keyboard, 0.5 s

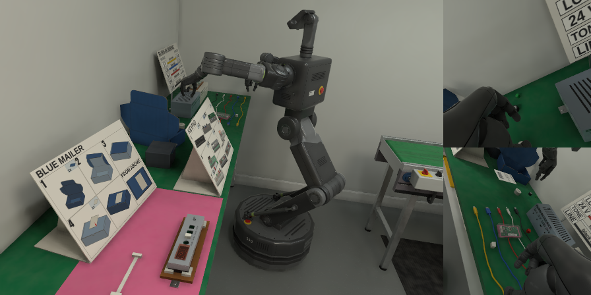R 240 565 2041, 0 100 0, -86 0 -51, 18, tips 15 24 124, 15 70 125, 7 44 74, -10 40 66, -22 39 59. L -150 546 1761, -5 99 12, 100 5 4, 20, tips 15 -21 124, 15 -68 125, 6 -43 73, -10 -40 65, -21 -39 60. Base. Camera 726, 4 44 90, 100 -8 0

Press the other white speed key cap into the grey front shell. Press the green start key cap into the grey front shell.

R> a26 f31 s30 q10 L> a59 f23 s14 i3 q20 x9 thumb 0 -4 0 index 0 1 0
